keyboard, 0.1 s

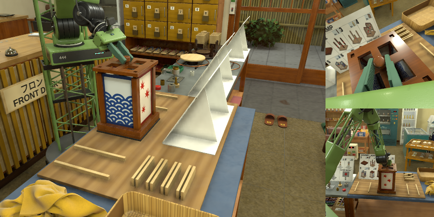R -122 285 986, 64 61 -47, -60 0 -80, 26. Base. Camera 566, 0 43 90, 100 -1 0

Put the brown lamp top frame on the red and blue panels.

> f2 x9
